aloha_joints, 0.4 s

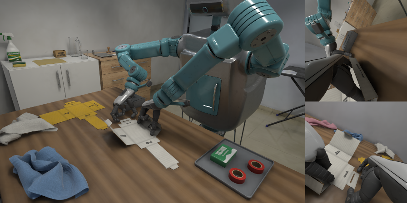R joints 89 50 -95 127 34 -65 100, 504 -119 3, 2 31 -95, 100 -6 0, 36, tips 16 12 112, 16 82 113, 6 44 74. L joints 132 11 -140 113 29 -6 57, 474 -12 14, 30 -2 -95, 6 100 -1, 61, tips 14 5 124, 14 -97 125, 6 -44 72. Torso joints 187. Base. Camera 851 504 408, -57 -72 -40, -79 61 3
[2.308, 0.193, -2.443, 1.964, 0.512, -0.105, 0.992, 0.63, 0.014, 0.005, 0.124, 0.014, -0.097, 0.125, 0.006, -0.044, 0.072, 1.558, 0.866, -1.660, 2.215, 0.593, -1.142, 1.737, 0.37, 0.016, 0.012, 0.112, 0.016, 0.082, 0.113, 0.006, 0.044, 0.074, 0.187, 0.000, 0.000, 0.000]

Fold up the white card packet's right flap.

[2.286, 0.202, -2.443, 1.954, 0.501, -0.102, 0.984, 0.60, 0.015, 0.003, 0.125, 0.015, -0.096, 0.126, 0.006, -0.044, 0.072, 1.554, 0.856, -1.662, 2.195, 0.609, -1.137, 1.727, 0.29, 0.016, 0.017, 0.107, 0.016, 0.077, 0.108, 0.006, 0.044, 0.075, 0.186, 0.000, 0.000, 0.000]
